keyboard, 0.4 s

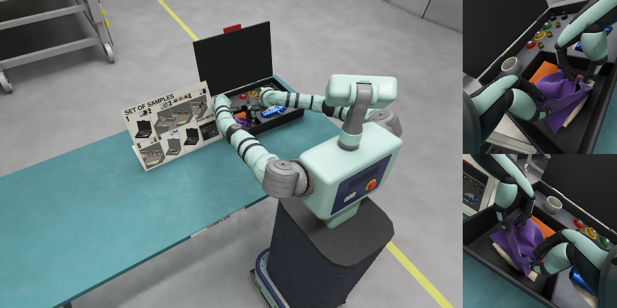R 94 1124 1216, -13 95 -30, -46 21 86, 14, tips 13 26 104, 18 53 105, 3 52 105. L 8 1126 1206, 30 93 -19, 5 -21 -98, 14, tips 13 -26 104, 18 -53 105, 3 -53 105. Base. Camera 1180, 0 75 66, 100 0 0

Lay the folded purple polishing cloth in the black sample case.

R> r9 s2 k2 l1 z2 middle 0 1 0 L> d2 r10 s4 k2
